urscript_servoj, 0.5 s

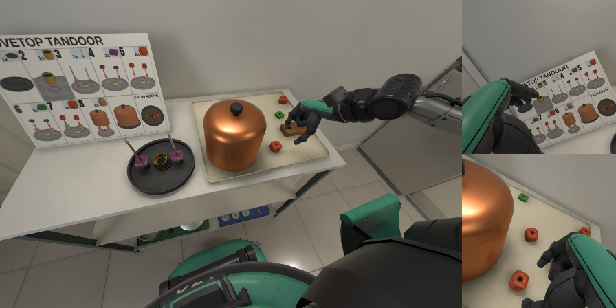R joints 105 116 -99 142 73 -52 42, 377 -330 115, 3 23 -97, 99 -11 0, 31, tips 14 15 124, 15 78 126, 7 44 74, -10 40 66, -22 39 60. L joints 105 104 -52 139 96 -65 45, 396 271 365, 34 -25 -91, -94 0 -35, 96, tips 15 12 123, 21 -106 124, 4 -106 125, -13 -107 122, -28 -104 102. Torso joints 206. Base. Camera 147 -28 443, 53 -24 -81, -34 -94 6
servoj([1.8331, 2.0214, -1.7208, 2.4771, 1.2771, -0.9070, 0.7292]) # right
rq_move(172) # right
set_thumb([0.014, 0.015, 0.124]) # right
set_index([0.015, 0.078, 0.126]) # right
set_middle([0.007, 0.044, 0.074]) # right
set_ring([-0.010, 0.040, 0.066]) # right
set_little([-0.022, 0.039, 0.060]) # right
servoj([1.8261, 1.8123, -0.9024, 2.4216, 1.6812, -1.1357, 0.7836]) # left
rq_move(0) # left
set_thumb([0.015, 0.012, 0.123]) # left
set_index([0.021, -0.106, 0.124]) # left
set_middle([0.004, -0.106, 0.125]) # left
set_ring([-0.013, -0.107, 0.122]) # left
set_little([-0.028, -0.104, 0.102]) # left
set_torso([0.206])
set_base([0.000, 0.000, 0.0000])

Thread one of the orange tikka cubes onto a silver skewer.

servoj([1.8366, 2.0200, -1.7774, 2.4750, 1.2192, -0.8740, 0.7458]) # right
set_little([-0.021, 0.039, 0.060]) # right
servoj([1.8269, 1.8115, -0.9007, 2.4208, 1.6822, -1.1376, 0.7836]) # left
set_base([0.000, 0.000, -0.0003])
